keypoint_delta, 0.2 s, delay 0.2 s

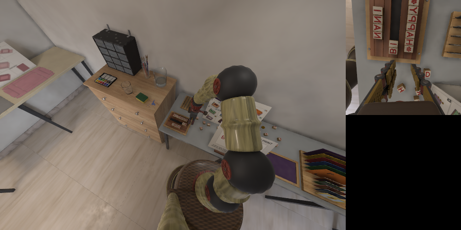R 162 877 459, -1 100 -1, 31 1 95, 38. Base. Camera 960, 0 86 50, 100 0 0

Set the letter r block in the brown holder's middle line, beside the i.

R605503514514500497489500502 B500500500
